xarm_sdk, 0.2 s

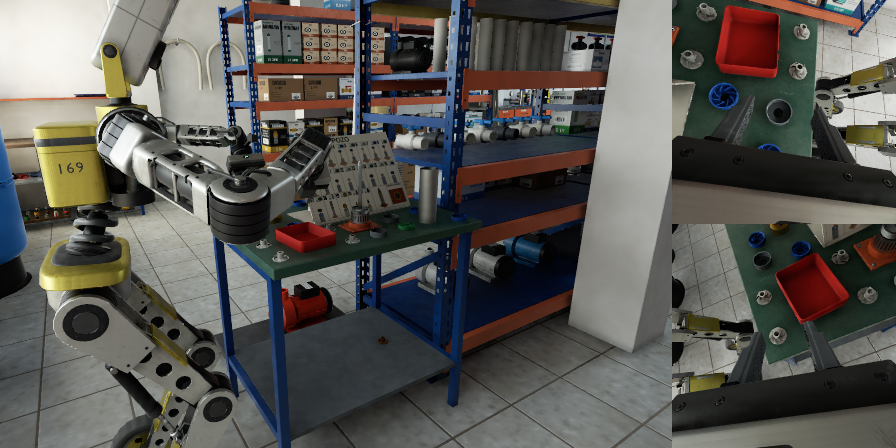R 391 -128 173, 6 72 -69, 100 -8 0, 46. L 371 202 135, 5 -72 -69, -100 -6 0, 68. Base. Camera 50 -1095 426, 40 87 -30, 91 -42 -2
right.set_servo_cartesian([390.6, -128.3, 173.5, 180.0, -46.6, 85.4])
right.set_gripper_position(356)
left.set_servo_cartesian([370.6, 202.4, 135.2, -179.9, -46.2, -86.5])
left.set_gripper_position(522)
base.move(0.0, 0.0, 0.0)

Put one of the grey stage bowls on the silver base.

right.set_servo_cartesian([377.4, -74.0, 140.7, 180.2, -46.3, 87.2])
left.set_servo_cartesian([369.8, 179.0, 89.2, -179.5, -45.5, -98.1])
base.move(-0.3, 0.0, 0.0)
